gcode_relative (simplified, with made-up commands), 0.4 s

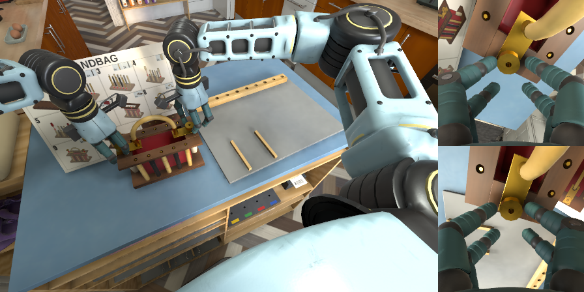R 484 -175 149, -1 0 -100, 98 17 -1, 31, tips 19 -23 131, 19 23 131, -19 22 131, -19 -22 131. L 501 49 148, 0 -1 -100, -94 -35 0, 31, tips 19 23 131, 19 -23 131, -19 -22 131, -19 22 131. Base. Head -31 54. Camera 118 -38 559, 51 -30 -81, -51 -86 0

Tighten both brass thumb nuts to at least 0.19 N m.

T1 G91 G1 X5.6 Y3.7 Z-0.7 A0.1 B0.0 C20.9 S30.2
T1 M100 (middle) 0.0 1.1 0.0
T2 G91 G1 X-6.1 Y-5.3 Z-0.3 A0.1 B-0.1 C24.3 S30.4
T2 M100 (middle) 0.0 -1.2 0.0
